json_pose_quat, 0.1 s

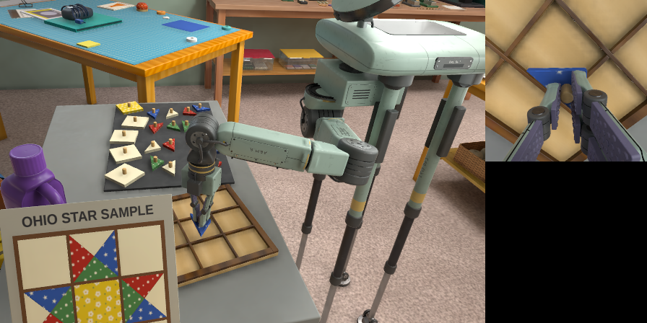R 659 257 87, 0 -1 -100, -82 58 -1, 10. Base. Camera 798 1024 750, -25 -81 -53, -96 25 7
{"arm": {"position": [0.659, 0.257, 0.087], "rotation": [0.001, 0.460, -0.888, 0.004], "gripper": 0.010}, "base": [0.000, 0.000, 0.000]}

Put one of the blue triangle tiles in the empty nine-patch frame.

{"arm": {"position": [0.663, 0.299, 0.085], "rotation": [-0.001, 0.452, -0.892, 0.001], "gripper": 0.000}}
